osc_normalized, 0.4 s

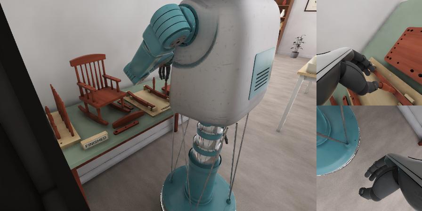R 30 -301 466, -67 -6 -74, 74 7 -67, 30, tips 15 24 124, 21 69 125, 4 69 125. L 424 -108 876, 0 0 -100, -97 25 0, 26, tips 15 -27 124, 24 -68 125, 6 -67 125. Base. Camera -312 638 1260, 64 -60 -49, -68 -73 0

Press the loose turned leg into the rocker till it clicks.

[0.000, 0.000, 0.000, 0.000, 0.000, 0.000, 0.38, 0.000, 0.000, 0.000, 0.000, 0.000, 0.000, 0.000, 0.000, 0.000, 0.008, -0.006, -0.056, 0.000, 0.000, 0.000, 0.43, 0.005, 0.006, 0.005, 0.000, 0.000, 0.000, 0.000, 0.000, 0.000, 0.000, 0.000, 0.000]
